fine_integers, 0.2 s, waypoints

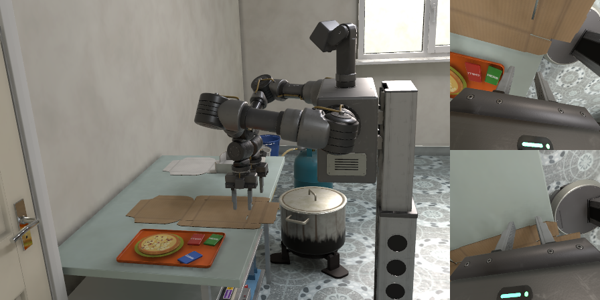R 424 -288 32, 0 -11 -99, -99 11 -1, 42. L 410 39 98, 0 11 -99, -100 -4 0, 43. Base. Camera 40 1595 804, 25 -92 -29, -97 -24 -7
42447,-28795,3179,20506,-22823,1230,4195,40961,3926,9799,-22149,21177,1165,4252,0,0,0

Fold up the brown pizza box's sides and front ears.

42462,-28819,2609,20498,-22835,1213,4195,41479,4285,7192,-23017,20204,1076,4252,-3,0,-4
